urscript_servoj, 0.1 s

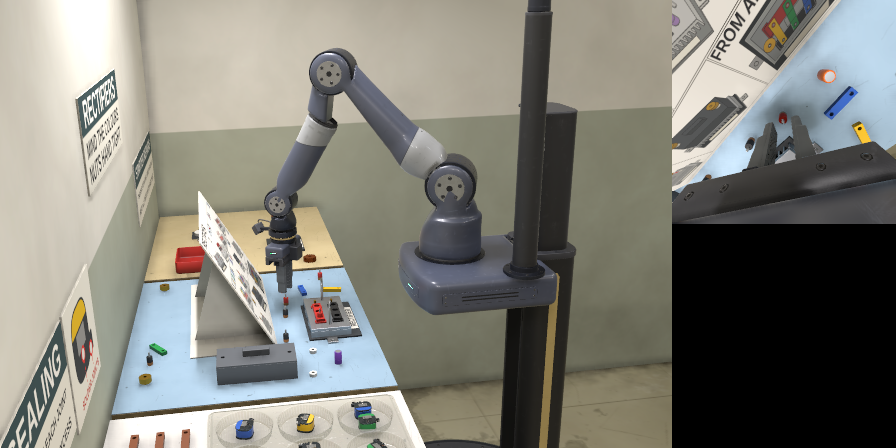R joints 21 52 99 0 29 9, 440 -148 53, 0 0 -100, -50 -86 0, 22. Torso joints 581. Base. Camera 562 1568 771, -14 -94 -31, -99 15 -2
servoj([0.3706, 0.9060, 1.7237, -0.0062, 0.5076, 0.1634])
rq_move(203)
set_torso([0.581])
set_base([0.000, 0.000, 0.0000])

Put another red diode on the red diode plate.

servoj([0.3683, 0.9116, 1.7239, -0.0062, 0.5020, 0.1660])
set_base([0.000, 0.000, 0.0001])
